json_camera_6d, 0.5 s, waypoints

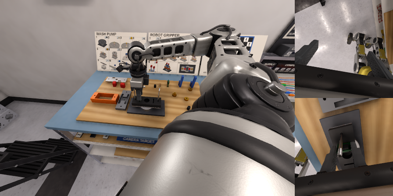R -38 -14 495, 0 71 70, 11 -70 71, 31. L -423 225 -68, 0 71 70, 63 -55 55, 110. Base. Head -51 45. Camera 440, 0 -71 -70
{"right": {"position": [-0.038, -0.014, 0.495], "rotation": [-0.994, -0.076, 0.078, 0.109, -0.699, 0.707], "gripper": 0.031}, "left": {"position": [-0.423, 0.225, -0.068], "rotation": [-0.775, -0.446, 0.449, 0.633, -0.546, 0.550], "gripper": 0.110}, "base": [0.000, 0.000, 0.000], "head": [-0.885, 0.781]}

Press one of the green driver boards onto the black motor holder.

{"right": {"position": [-0.038, -0.006, 0.503], "rotation": [-0.994, -0.076, 0.077, 0.108, -0.699, 0.707], "gripper": 0.000}, "left": {"position": [-0.423, 0.225, -0.068], "rotation": [-0.775, -0.446, 0.449, 0.633, -0.546, 0.550], "gripper": 0.110}, "base": [0.000, 0.000, 0.000], "head": [-0.884, 0.781]}
